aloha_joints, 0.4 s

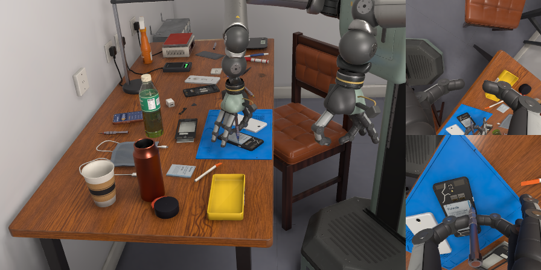R joints 104 27 -114 101 -71 8 146, 522 -136 60, 0 -1 -100, 96 28 0, 5, tips 0 -13 129, 23 81 144, 0 10 130, -23 81 144. L joints 137 55 -123 125 -77 14 -25, 473 287 217, 18 1 -98, 98 -2 18, 26, tips 0 23 129, 23 -102 129, 0 -21 131, -23 -102 129. Torso joints 630. Base. Camera 1066 996 770, -30 -81 -49, -92 39 -8
[2.389, 0.963, -2.151, 2.185, -1.343, 0.252, -0.442, 0.21, 0.000, 0.023, 0.129, 0.023, -0.102, 0.129, 0.000, -0.021, 0.131, -0.023, -0.102, 0.129, 1.808, 0.478, -1.985, 1.764, -1.240, 0.144, 2.551, 0.04, 0.000, -0.013, 0.129, 0.023, 0.081, 0.144, 0.000, 0.010, 0.130, -0.023, 0.081, 0.144, 0.630, 0.000, 0.000, 0.000]

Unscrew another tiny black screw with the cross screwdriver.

[2.389, 0.962, -2.151, 2.183, -1.343, 0.253, -0.443, 0.21, 0.000, 0.024, 0.129, 0.023, -0.102, 0.129, 0.000, -0.021, 0.131, -0.023, -0.102, 0.129, 1.889, 0.439, -2.111, 1.789, -1.123, 0.187, 1.628, 0.00, 0.000, 0.008, 0.113, 0.023, 0.082, 0.144, 0.000, -0.023, 0.097, -0.023, 0.082, 0.144, 0.630, 0.000, 0.000, 0.000]
